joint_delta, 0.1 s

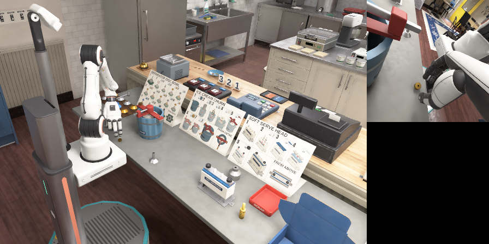R joints -45 15 127 -35 89 145, 300 168 72, 0 0 -100, -50 -87 1, 42, tips 21 35 177, 34 98 178, 8 98 178, -14 58 94, -30 55 85. Torso joints 510. Base. Camera -504 -1229 1133, 60 60 -53, 72 -69 4

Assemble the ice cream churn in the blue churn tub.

R510515512507464512499t500500500r500500499l500500500 B500500500
